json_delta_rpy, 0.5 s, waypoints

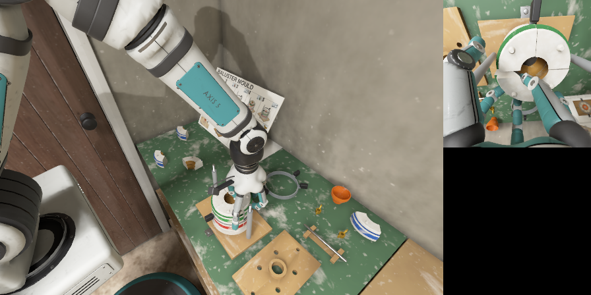R 496 -140 114, 4 2 -100, 92 38 4, 121, tips 0 -89 144, 14 -3 151, 51 70 147, -17 25 147, -27 -10 145. Base. Camera 207 -376 645, 50 56 -66, 71 -70 -6

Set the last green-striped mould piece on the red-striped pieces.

{"arm": {"position": {"x": -2.3, "y": 1.8, "z": -15.8}, "rotation": {"roll": 0.0, "pitch": -0.1, "yaw": 0.0}, "grip": 0.75, "thumb": {"thumb_x": 0.0, "thumb_y": -0.3, "thumb_z": -0.1}, "index": {"index_x": -8.6, "index_y": 2.6, "index_z": -4.0}, "middle": {"middle_x": -0.4, "middle_y": -0.6, "middle_z": 0.5}, "ring": {"ring_x": 3.4, "ring_y": -2.6, "ring_z": -1.5}, "little": {"little_x": 5.9, "little_y": 0.2, "little_z": -2.2}}}
